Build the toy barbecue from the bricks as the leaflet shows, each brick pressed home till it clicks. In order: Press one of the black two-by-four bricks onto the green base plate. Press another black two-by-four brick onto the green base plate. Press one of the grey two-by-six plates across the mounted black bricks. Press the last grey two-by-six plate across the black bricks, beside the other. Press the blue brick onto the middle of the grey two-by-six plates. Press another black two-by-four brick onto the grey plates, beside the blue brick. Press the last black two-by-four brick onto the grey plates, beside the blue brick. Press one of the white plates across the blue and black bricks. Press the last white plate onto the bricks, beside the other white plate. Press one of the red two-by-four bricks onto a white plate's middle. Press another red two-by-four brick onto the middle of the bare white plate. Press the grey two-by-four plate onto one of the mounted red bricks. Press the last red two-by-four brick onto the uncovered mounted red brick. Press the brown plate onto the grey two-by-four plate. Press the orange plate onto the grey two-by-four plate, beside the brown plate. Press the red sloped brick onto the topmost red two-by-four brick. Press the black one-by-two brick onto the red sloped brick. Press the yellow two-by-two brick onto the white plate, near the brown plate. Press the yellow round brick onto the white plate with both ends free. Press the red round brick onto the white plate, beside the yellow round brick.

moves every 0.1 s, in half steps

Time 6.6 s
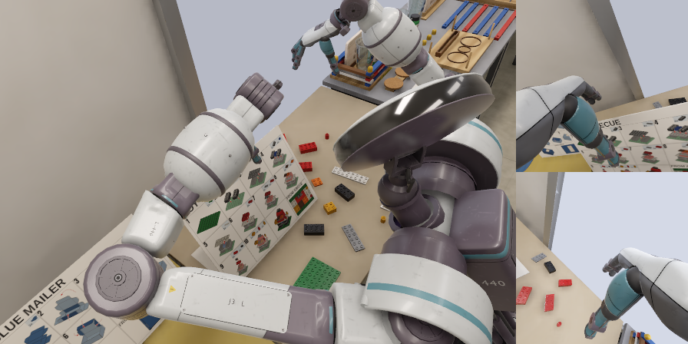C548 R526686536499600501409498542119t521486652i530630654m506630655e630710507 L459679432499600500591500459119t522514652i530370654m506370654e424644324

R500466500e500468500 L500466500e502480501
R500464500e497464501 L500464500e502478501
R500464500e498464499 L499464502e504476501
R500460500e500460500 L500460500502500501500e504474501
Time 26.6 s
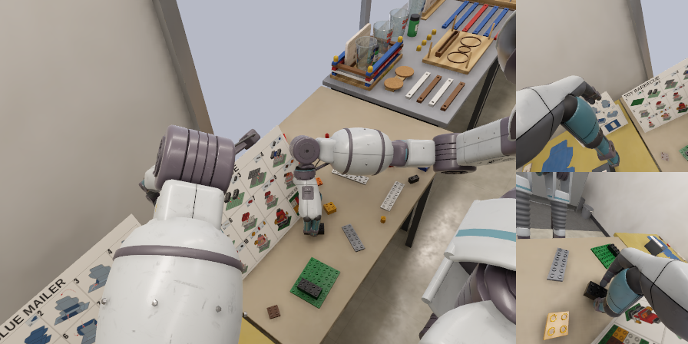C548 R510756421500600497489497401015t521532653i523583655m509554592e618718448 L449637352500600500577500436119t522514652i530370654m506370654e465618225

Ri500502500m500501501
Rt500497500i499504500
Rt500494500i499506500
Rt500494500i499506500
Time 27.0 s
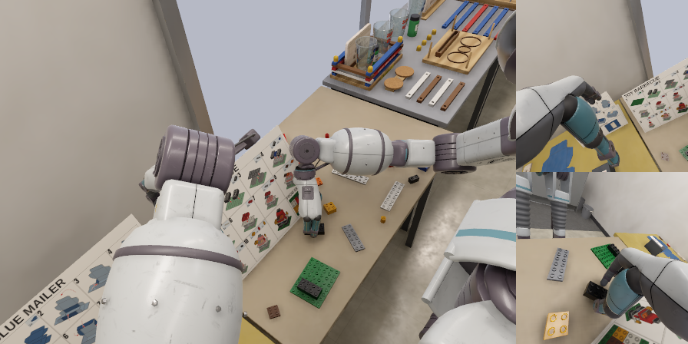C548 R510756421500600497489497401022t521528653i522588655m509555593e618718448 L449638352500600500577500436119t522514652i530370654m506370654e465618225

hold
hold
hold
R500498500
R500482500
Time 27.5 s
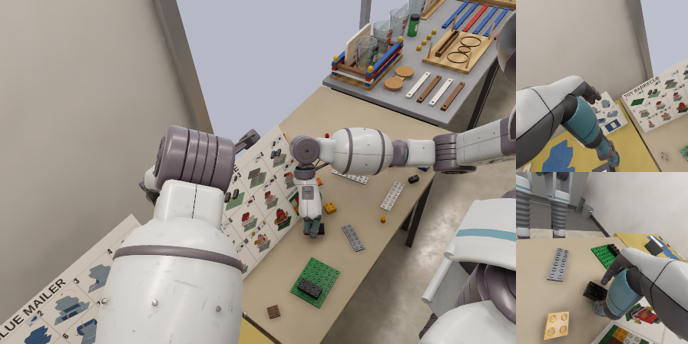C548 R510755421500600497489497401026t521526653i522590655m509555593e618718448 L449638352500600500577500436119t522514652i530370654m506370654e465618225

R500462500
R500450500
R500454500
R500472500
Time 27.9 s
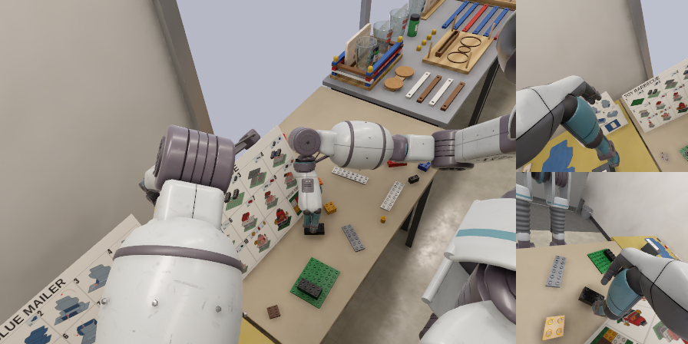C548 R510747421499600497489497401026t521526653i522590655m509555593e616716450 L449638352500600500577500436119t522514652i530370654m506370654e465618225

R500488500
hold
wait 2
R500510502
R500522502
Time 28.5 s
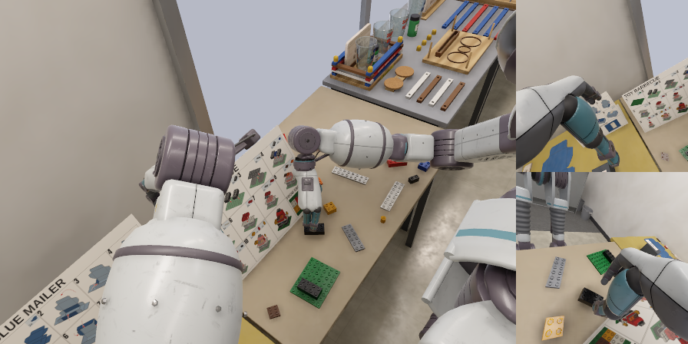C548 R510746421500600497489497401026t521526653i522590655m509555593e616716450 L449637352500600500577500436119t522514652i530370654m506370654e465618225

R500532502
R500532502
R500530502
R500528502t500503500i500497500
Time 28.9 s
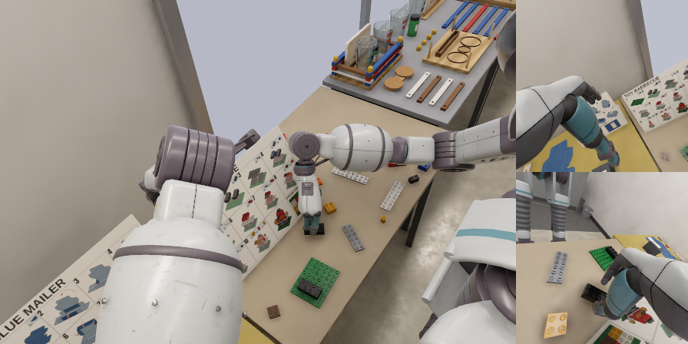C548 R510752421500600497489497401026t521526653i522590655m509555593e617717449 L449638352500600500577500436119t522514652i530370654m506370654e465618225

R500522500t501506500i501494500
R500516500
Rt500505500i501494500
Rt500504500i501495500
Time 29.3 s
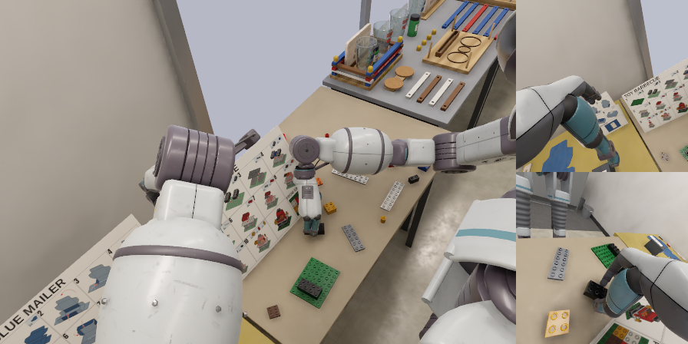C548 R510756421500600497489497401017t522532653i523585655m509555593e618717448 L449638352500600500577500436119t522514652i530370654m506370654e465618225

R500500500i500495500
Rt500499500i500499500
Rt500506498i500493498m500500498
Rt501513497i502486496m500499496
Rt502519495i503482495
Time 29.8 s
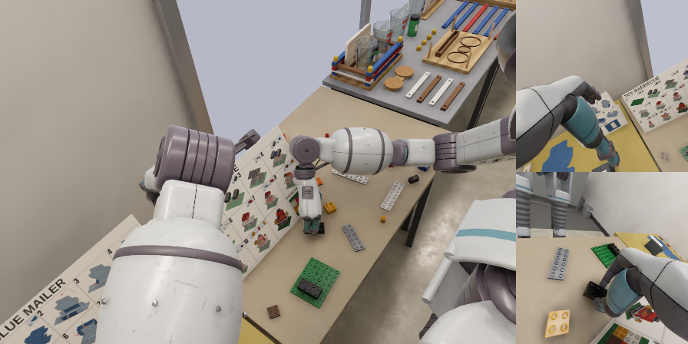C548 R510756421500600497489497401013t522534653i523580654m509554590e618717448 L449638352500600500577500436119t522514652i530370654m506370654e465618225

R500496496m500500496
R501486490500504500500t502519495i503483495m500500496
R500466470500512500500m500500496
R500444440502526498500m500500496e511516477
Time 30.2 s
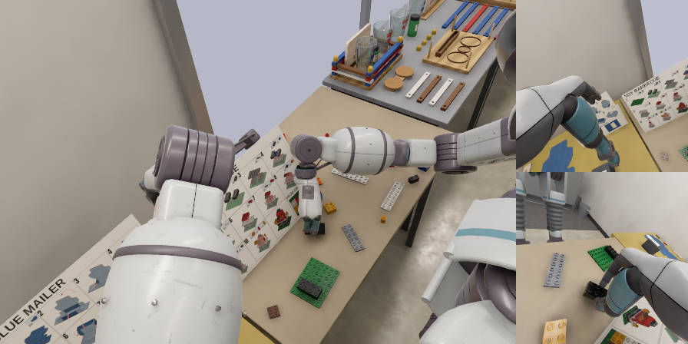C548 R510751417500600497483497401012t522534653i524580655m509554586e618718448 L449638352500600500577500436119t522514652i530370654m506370654e465618225

R502438406502538498500m500500496e516530459
R501452378500550500500
R502482372498552500500m500500496
R501508384498548500500
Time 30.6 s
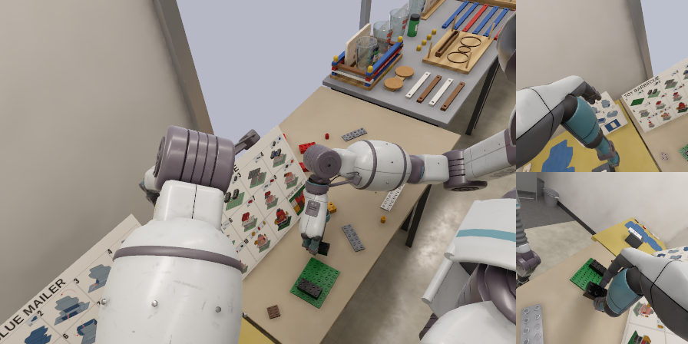C548 R510744394500600498452498412012t522534653i524580655m509554581e622725438 L449638352500600500577500436119t522514652i530370654m506370654e465618225

R501528410498538500500
R501542442500524502500m500501498
R500540472500512502500
R500530492
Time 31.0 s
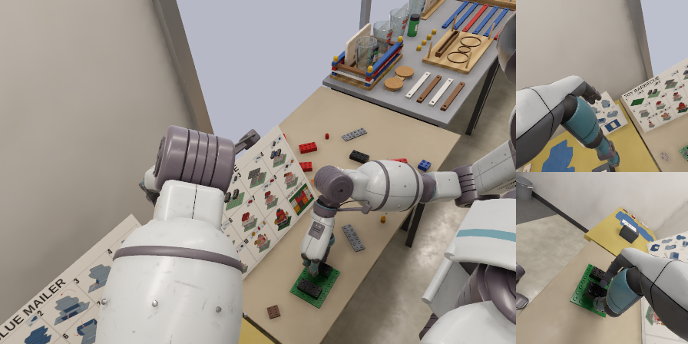C548 R510751384500600498439498421013t522534653i524580655m509555579e628731427 L449637352500600500577500436119t522514652i530370654m506370654e465618225

R500516498
R500506500
hold
hold
hold
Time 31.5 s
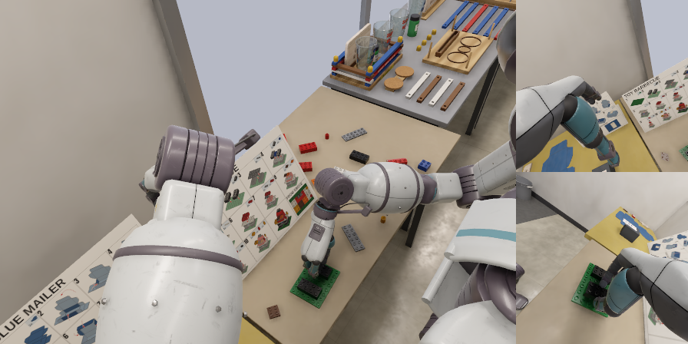C548 R510752384499600497439498421013t522534653i524580655m509555579e629731426 L449638352500600500577500436119t522514652i530370654m506370654e465618225

R502502500500502502500
R502502500500504502500
R502504500e509504488
hold
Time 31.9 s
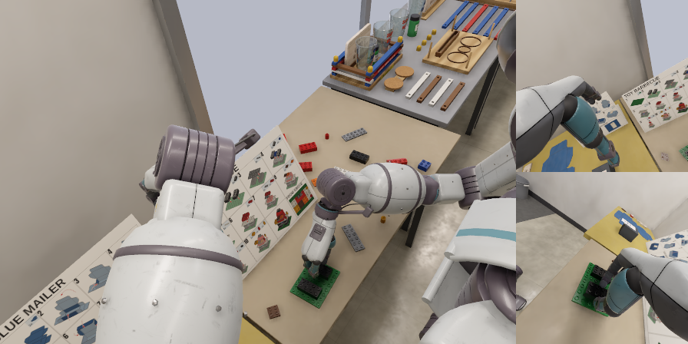C548 R510753384498600497438497422013t522534653i524580655m509555579e630731425 L449637352500600500577500436119t522514652i530370654m506370654e465618225

R500504498
R500506500502500500500
R500506500
R500506502
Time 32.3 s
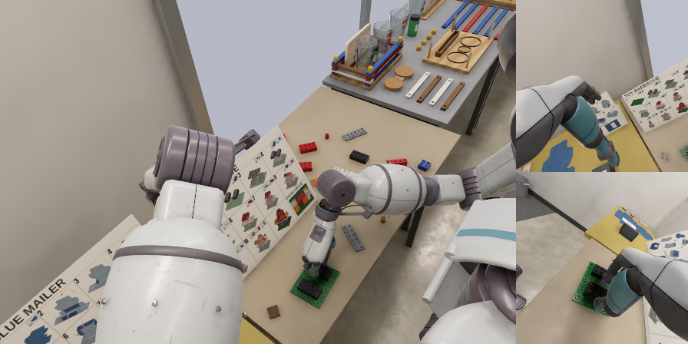C548 R510754384498600498438497422013t522534653i524580655m509555579e630732425 L449637352500600500577500436119t522514652i530370654m506370654e465618225

hold
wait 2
R500510500t504527492i504474491
R500516500t504533489i505468488
R500522500t504534488i505467487
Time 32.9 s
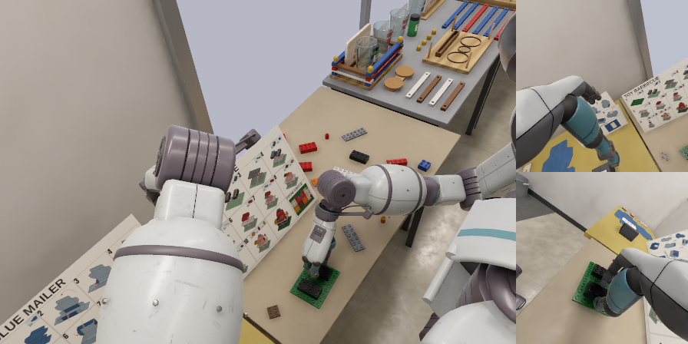C548 R510754384498600498438497422012t522535653i524580654m509555579e630732425 L450637352500600500577500436119t522514652i530370654m506370654e465618225

R500526502
R502532500t503533488
R502532498
R504528498500498500500
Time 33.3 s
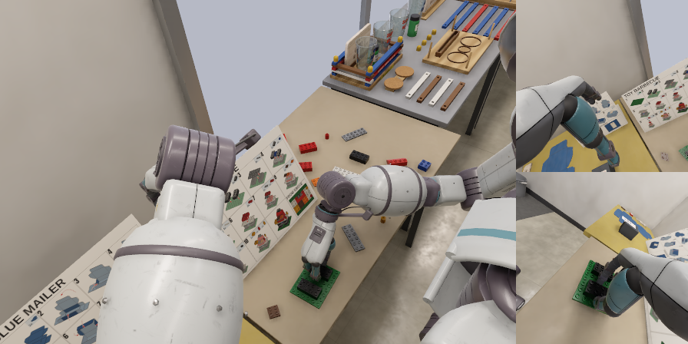C548 R510755384498600498437497423012t523535652i533579655m509555579e631732424 L450638352500600500577500436119t522514652i530370654m506370654e465618225

R504528498
hold
hold
R502522498
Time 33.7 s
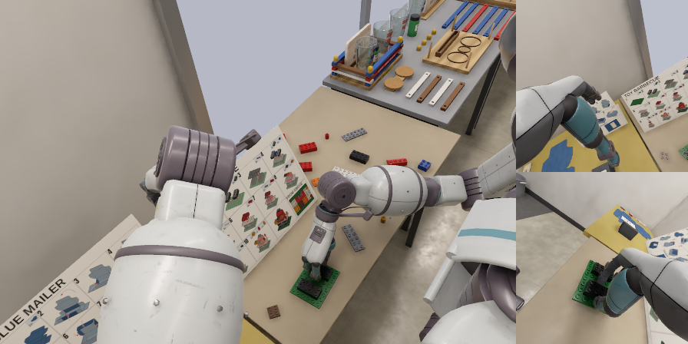C548 R510755384497600498437497423011t523535652i533579655m509555579e631732424 L450638352500600500577500436119t522514652i530370654m506370654e465618225

R504516498
R502510498
R502504498t501525492i495473489
R502498498t501509498i498491498
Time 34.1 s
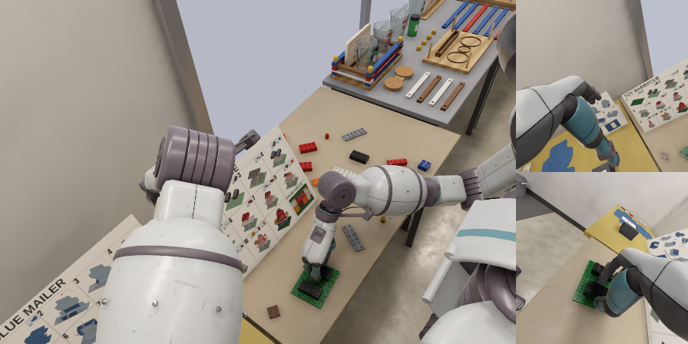C548 R510755384498600498437497422012t520535652i530580655m509555579e631732424 L449638352500600500577500436119t522514652i530370654m506370654e465618225

R502494500t501500500i501500500
R500494500t503499500i504500500
R500496500t502499500i501500500
R500498500t501499500i501500500
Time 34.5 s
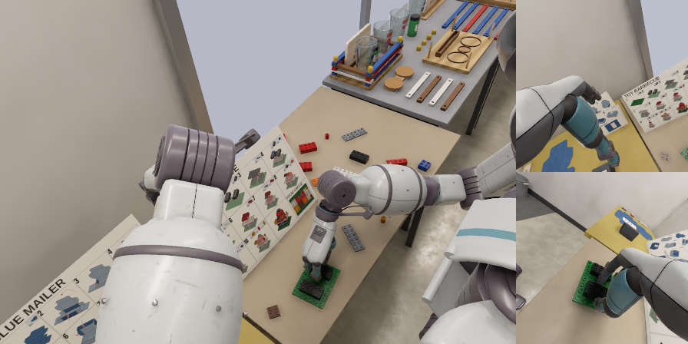C548 R510754384498600498438497422015t522533653i533582656m509555579e631732425 L449637352500600500577500436119t522514652i530370654m506370654e465618225

R500496500t501497500i499503500m500500502
R500488500t500494500i497507499m500499506
R500478498t499500500i490501499m500499514
R500472500t499504500i490501499
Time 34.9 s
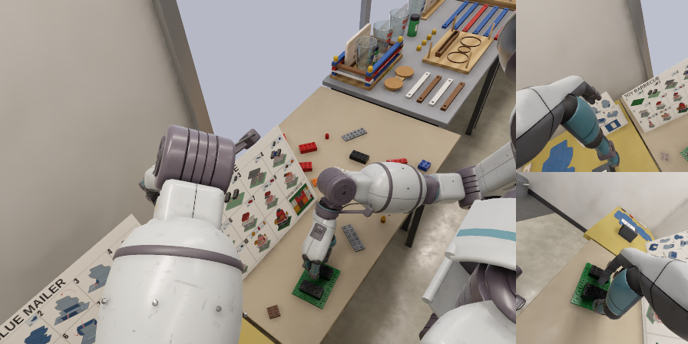C548 R510751384498600498438497422019t522530653i526586655m509554588e630731426 L449637352500600500577500436119t522514652i530370654m506370654e465618225

R500474500t499505501i493501500
R500484500t500504501
R500494500498500500500t500504500
R502502500t500505500i500501500
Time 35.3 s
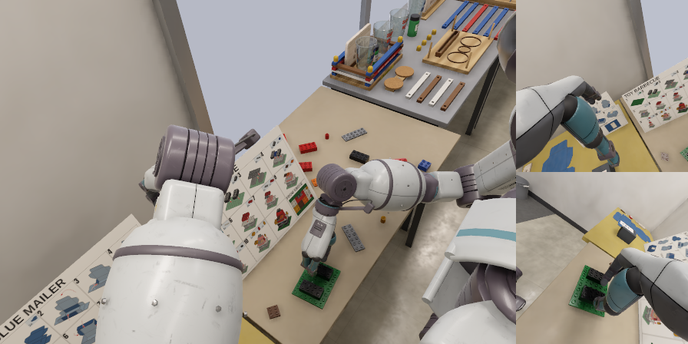C548 R510748384498600497438496422015t522536653i522587655m509554593e629731427 L449637352500600500577500436119t522514652i530370654m506370654e465618225

R502504500498500502500t500505500
R502504500498500502500
R502502500498500502500t500504500
R502502500498500502500t500504500
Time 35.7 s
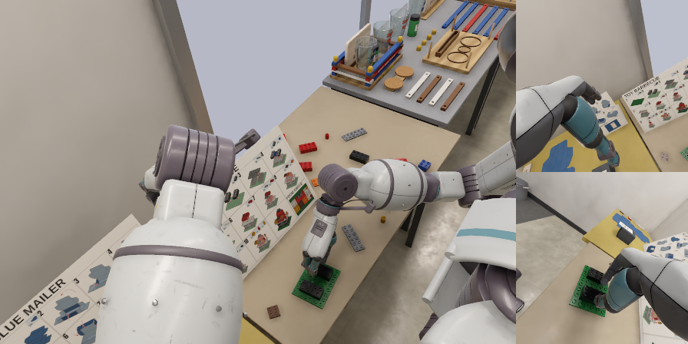C548 R511748384497600496438495422010t522541653i522588655m509554593e630731426 L449637352500600500577500436119t522514652i530370654m506370654e465618225

R502502500t500504500
R502504500498500500500t500504500
R502504500498500500500t500505498i501492499m500500499
R500506500t501518493i503479495m500500497
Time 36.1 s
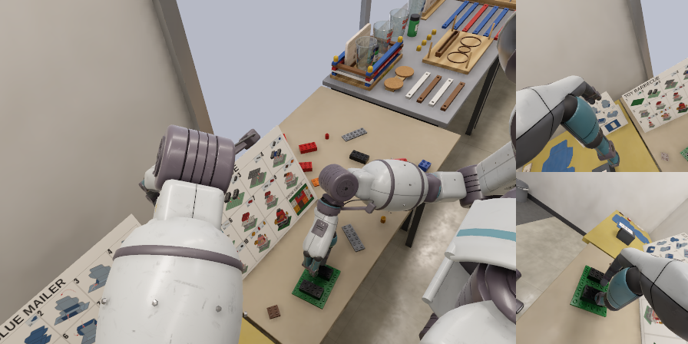C548 R511749384496600495438494422002t522547652i523584654m509554592e631731426 L449637352500600500577500436119t522514652i530370654m506370654e465618225

R500508500t499501500i500498500m499500500
R500510500i499501501e505504490
R500514500i499504503m500500502e507506490
R500516500i500498501
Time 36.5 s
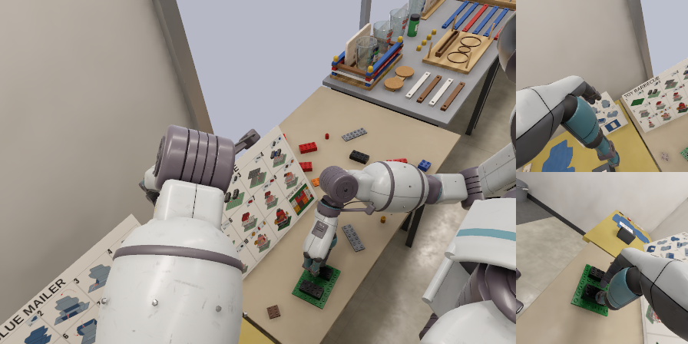C548 R511751384496600495438493422000t521548653i523580655m508554593e632732425 L449637352500600500577500436119t522514652i530370654m506370654e465618225

R500516500i500495500
R500522500i501494500
R500526500i501494500
R500530498498500500500i501494500
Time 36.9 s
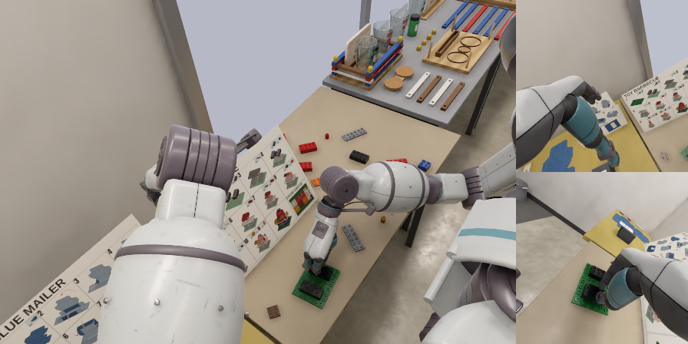C548 R511751384496600495438493422000t521548652i524575656m509554593e632732425 L450637352500600500577500436119t522514652i530370654m506370654e465618225

R500534498t501503499i501493498m500500499
R500536498t501505499i501492497m500500497
Rt502505499i501492497m500500496
Rt502506499i501492497m500500496
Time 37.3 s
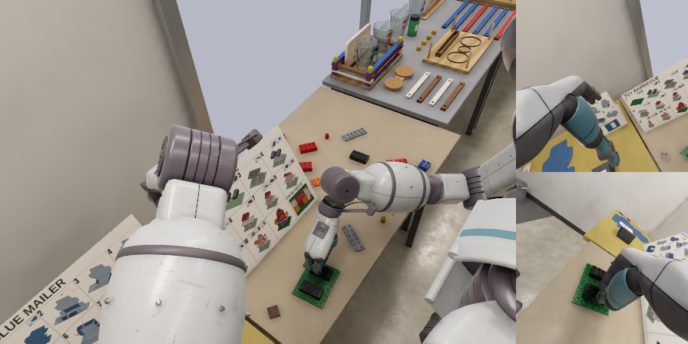C548 R511752384495600495438493422000t520549651i524572655m509554590e632732425 L450638352500600500577500436119t522514652i530370654m506370654e465618225

Rt502507499i501491497m500500496
Rt502508498i502490497m500500496
R498530498t502508498i502489497m500500496
R496522498t502509497i502488496m500500497
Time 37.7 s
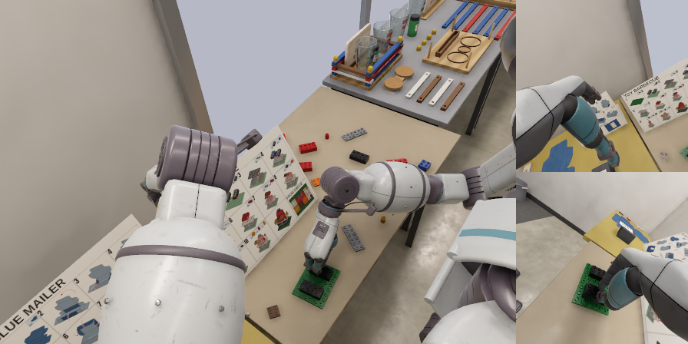C548 R511752384495600495438493422000t520550651i524572655m509554585e632732425 L450638352500600500577500436119t522514652i530370654m506370654e465618225

R498514498t502510498i502487496m500500497
R498508498t502511497i502486495m500501497
R498500498t502509497i502488496m500500499
R498492498t502502499i501494498m500500503
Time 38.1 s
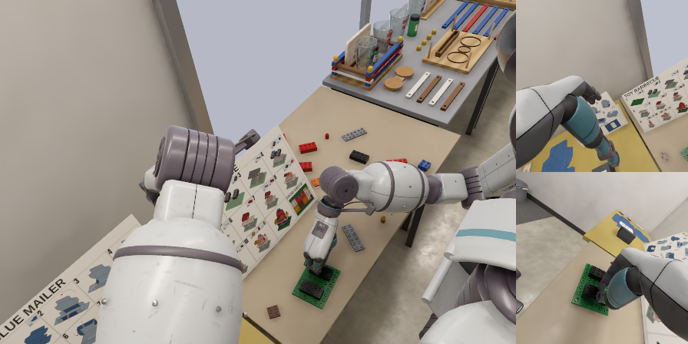C548 R511751384496600495438493422000t521550652i524571655m509555582e632732425 L449638352500600500577500436119t522514652i530370654m506370654e465618225

R498488498t501494501i500501500m500497506
R500486500t500492501i499504500m500500509
R502492500i499506501m500500508
R500494500m500502504
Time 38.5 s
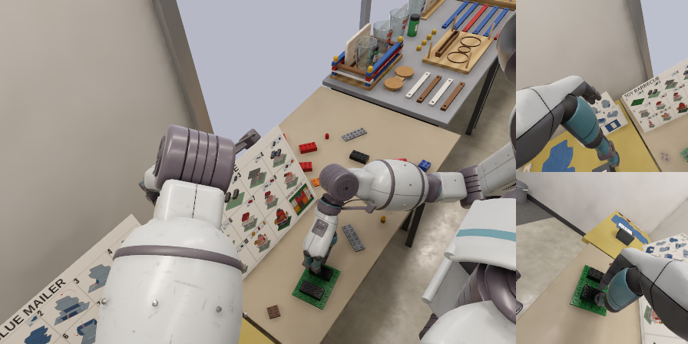C548 R511749384496600494438493422001t521542653i524574655m509554592e631731426 L449637352500600500577500436119t522514652i530370654m506370654e465618225

R500496500m500501502
hold
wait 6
Rt500498501i499503501
Rt500487503i498516503
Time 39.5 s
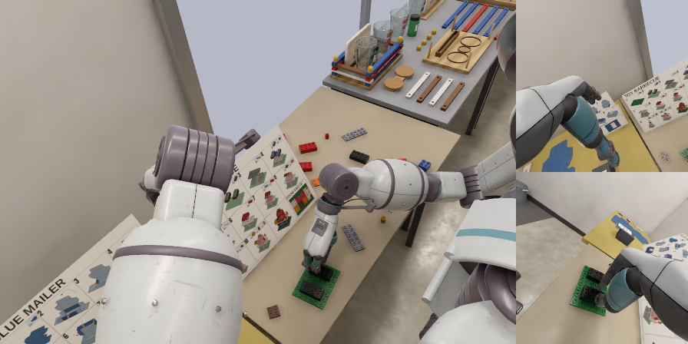C548 R511748384496600494438493422003t521541653i524575655m509555593e631731426 L449637352500600500577500436119t522514652i530370654m506370654e465618225

Rt500468503i498535502
Rt501458500i499545498
R500502500t501458496i500537496
Ri500522495
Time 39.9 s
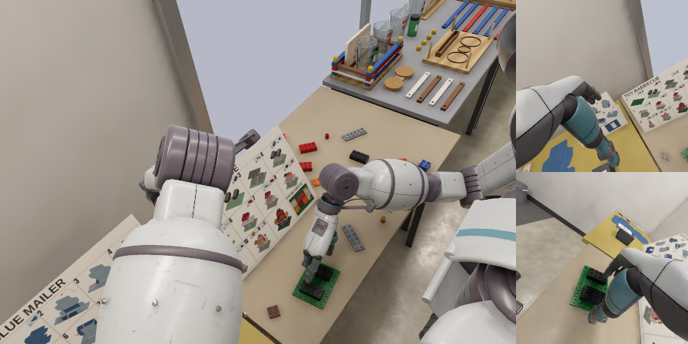C548 R511748384496600494438493422067t522500655i522621655m509555593e631731426 L449637352500600500577500436119t522514652i530370654m506370654e465618225

Rt500486497
Ri500503499
hold
hold
hold
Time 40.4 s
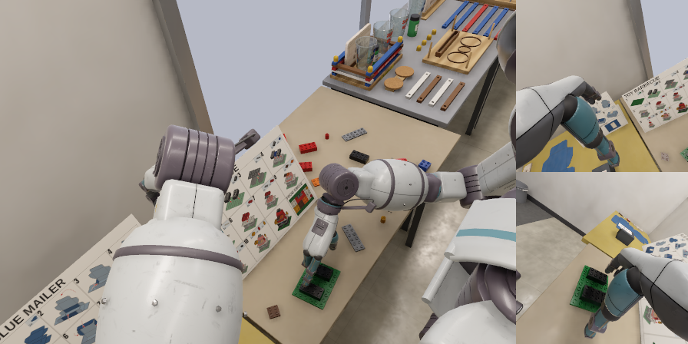C548 R511748384496600494438493422085t522486652i522630653m509555593e631731426 L449637352500600500577500436119t522514652i530370654m506370654e465618225

R502500500t500507501i500490502
R502496500t500511501i500486502
R504490502500502500500t500513501i500485501
R506486506502504500500t500511500i500488500
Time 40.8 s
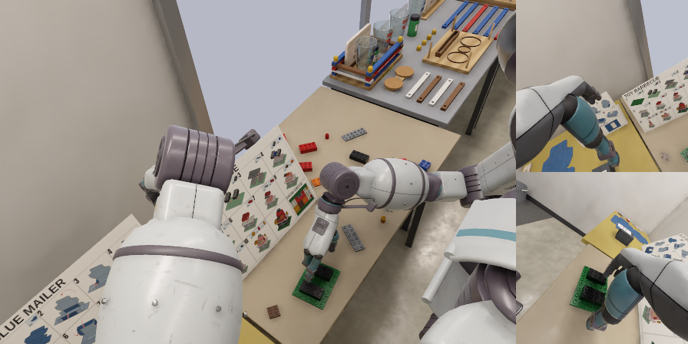C548 R511747384496600494437493423065t522499653i522614655m509555593e631731426 L449637352500600500577500436119t522514652i530370654m506370654e465618225

R511486511502508500500t499511500i499490500
R517486515500510500500t499511500i499490497
R525490522500514498500t500510498i501489491e530500498
R528494530502516498500t501510492i502490486e538500496
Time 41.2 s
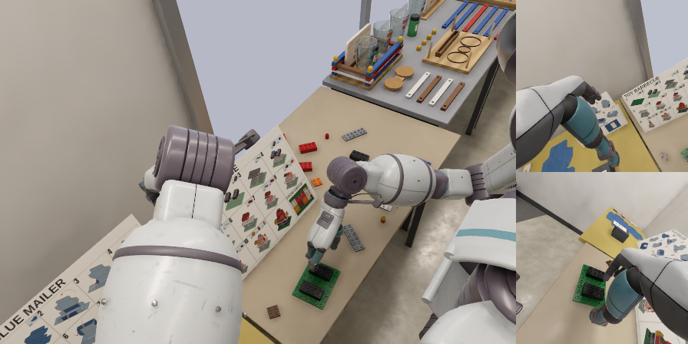C548 R515745388496600495431494428044t521512652i522599649m509555593e635731427 L449638352500600500577500436119t522514652i530370654m506370654e465618225

R534500532502520498500t502511484i503491484
R536502538502524498500t502510482i501497492
R542508539502526496500t501505490i501496495
R542512543502526498500t501504494
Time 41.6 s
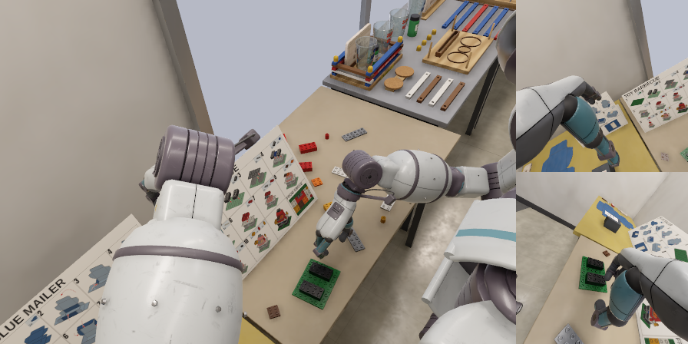C548 R523745395497600497420496440030t524523635i524592636m509555593e646730426 L449637352500600500577500436119t522514652i530370654m506370654e465618225

R544516543502526498500t500503500i500497499m500499499
R542520543502526496500t500500499i500500499m500499500
R542522541502526496500t500499501i500499499e561492480
R538524538502524498500t500504500i501494498m500500498e560492476
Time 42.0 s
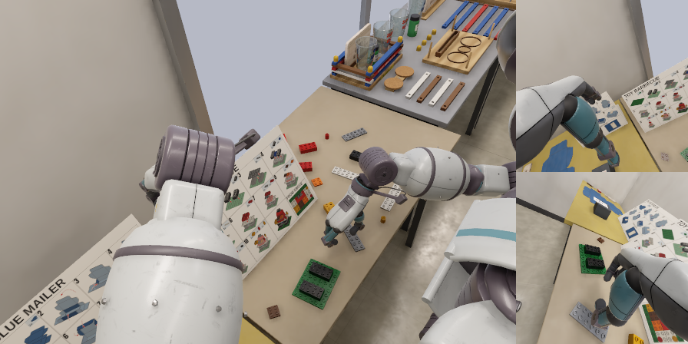C548 R531749404498600498410498456027t524524635i525590635m509554593e660728424 L449637352500600500577500436119t522514652i530370654m506370654e465618225

R536526534502522498500t500500499i500499500m499500500
R532526530502520496500t500500499i500499500
R525522524502516498500t500499499i499503501
R519518519502512498500
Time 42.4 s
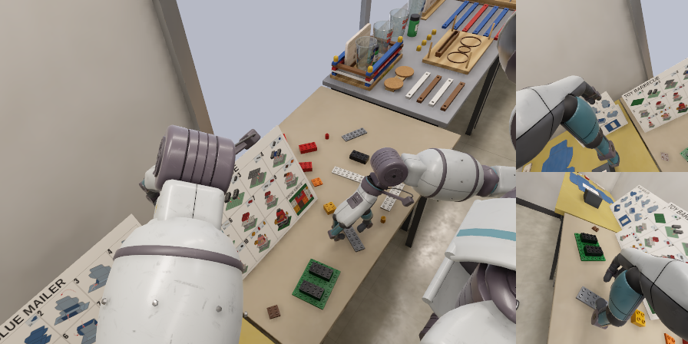C548 R537754410499600499406499467026t524525634i525589635m508554592e670727420 L449637352500600500577500436119t522514652i530370654m506370654e465618225

R513512515502508498500
R509510511502506498500i500501500
R506506504
R504504502500502500500
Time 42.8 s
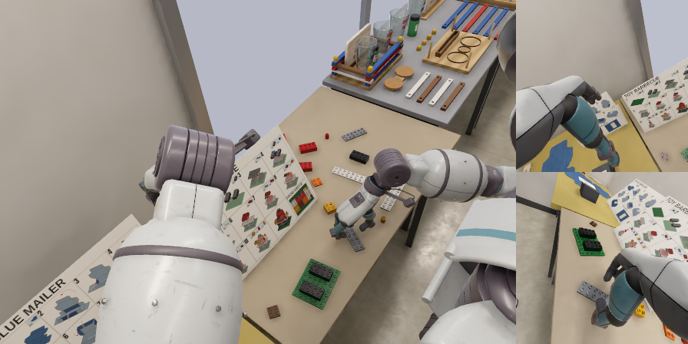C548 R539756412500600500404500471026t524526633i525590635m508554593e672726419 L449638352500600500577500436119t522514652i530370654m506370654e465618225

hold
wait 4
R498498500
hold
hold
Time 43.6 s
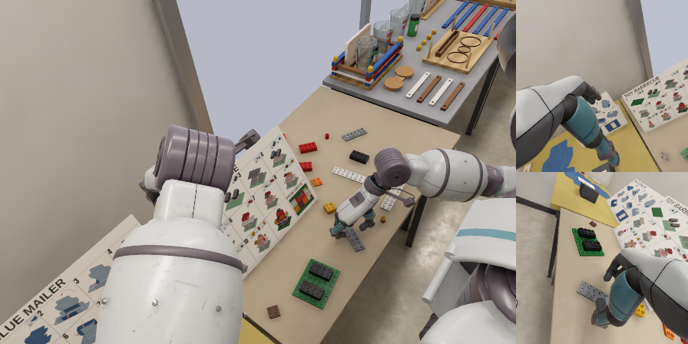C548 R539755412500600500404500471026t524526633i525590635m508554593e672726419 L449637352500600500577500436119t522514652i530370654m506370654e465618225

hold
R500508500
R500516500
R502524500500502500500
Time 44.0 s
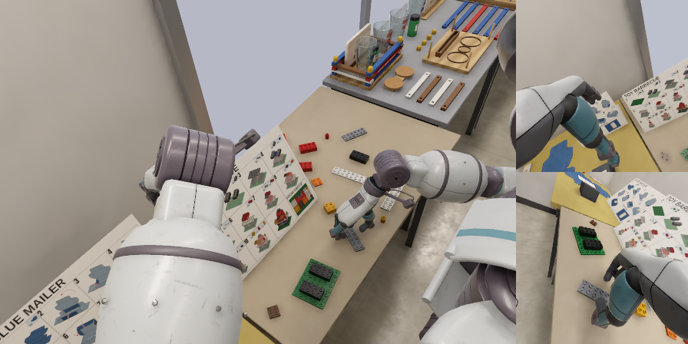C548 R539758412500600500404500471026t524526633i525590635m508554593e673726418 L449638352500600500577500436119t522514652i530370654m506370654e465618225

R502524502500504500500
R502524500500504500500
R500522500
R500518500
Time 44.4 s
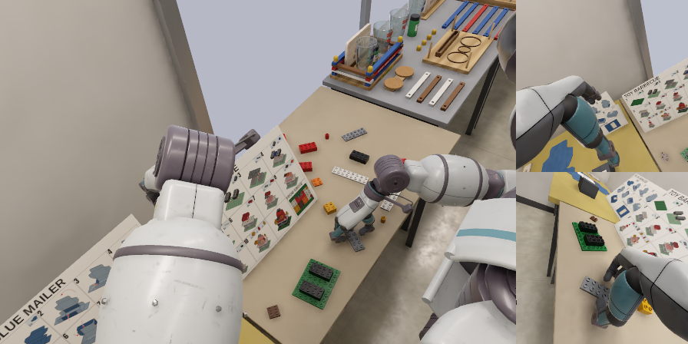C548 R539762412500600500404500473026t524526633i525590635m508554593e674726416 L449638352500600500577500436119t522514652i530370654m506370654e465618225

R500512500
R500506500
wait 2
Rt500504500i500497501
Rt500505500i500495501
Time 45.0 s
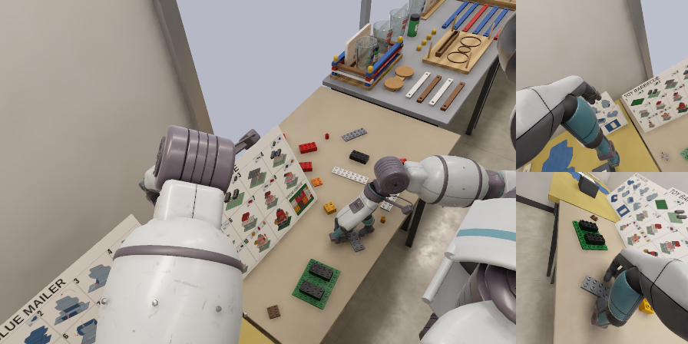C548 R539763412500600500404500473025t524526633i525590635m508554593e674726416 L449638352500600500577500436119t522514652i530370654m506370654e465618225

hold
Rt500503500i500495500
Rt500502500i500495500
Rt500502500i500495500
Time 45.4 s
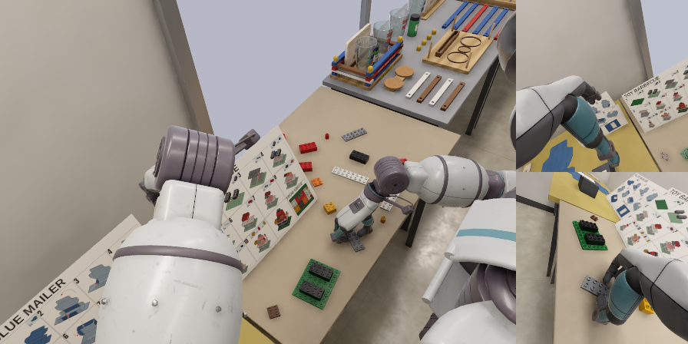C548 R539763412500600500404500473017t524531634i526584635m508554593e674726416 L449638352500600500577500436119t522514652i530370654m506370654e465618225

Rt500502500i500495500
Rt500503500i500495501
Rt500502500i500500501
Rt500500499i500499499
Rt500502498i500498498m501500497
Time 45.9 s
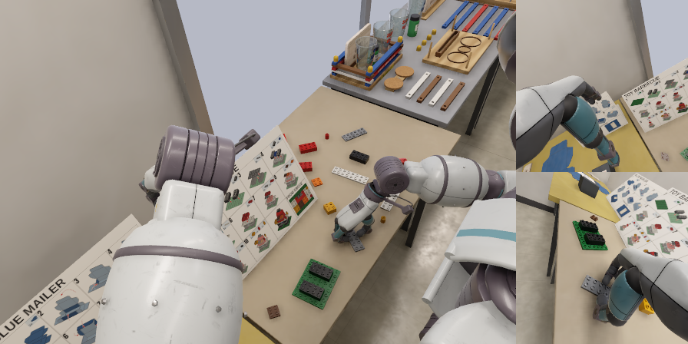C548 R539763412500600500404500473013t524533634i526580635m508554593e674726416 L449638352500600500577500436119t522514652i530370654m506370654e465618225

Rm501500496
R500502500t500503499i500496499
Rm500500496
Rm500500496
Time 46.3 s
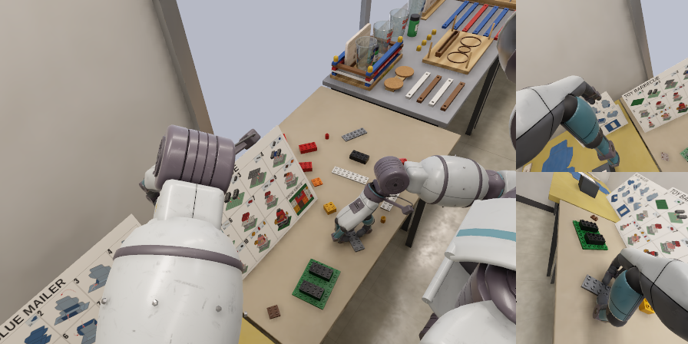C548 R539763412500600500404500473013t524534633i526580635m509554588e674726416 L449637352500600500577500436119t522514652i530370654m506370654e465618225

Rm500500496
Rm500500496
R498502500500502500500
R496496496500504500500m500501497e495508486
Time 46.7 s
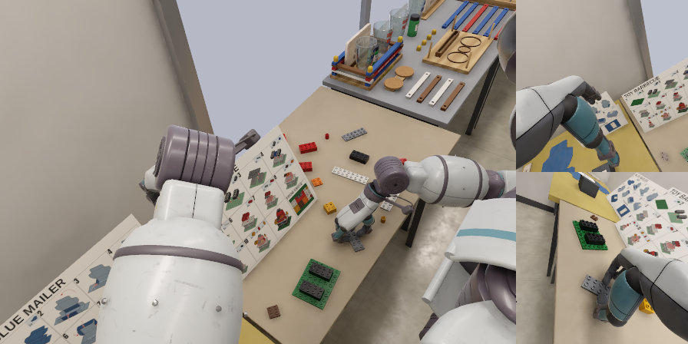C548 R539763412500600500404500473013t524534633i526580635m509554584e674726416 L449638352500600500577500436119t522514652i530370654m506370654e465618225

R489484489500508500500
R470458472500518500500
R451434455500532500500t500503499i501495498m500501498
R432424434500546498500
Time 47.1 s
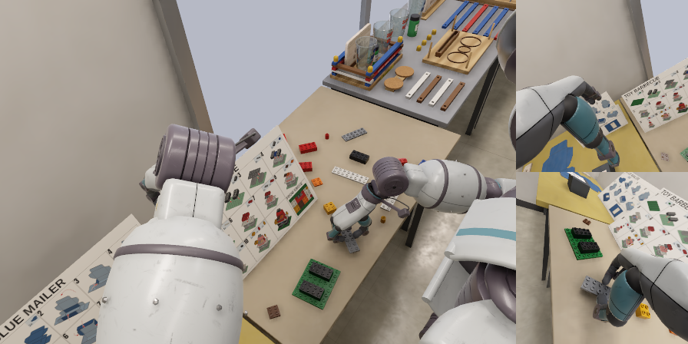C548 R534756407500600499401500485013t524534633i526580635m509555581e668731408 L450637352500600500577500436119t522514652i530370654m506370654e465618225

R419426421502556498500e378560364
R409444412502560498500e373546378
R405468408502562498500e380528433
R413490417502560498500e393514488
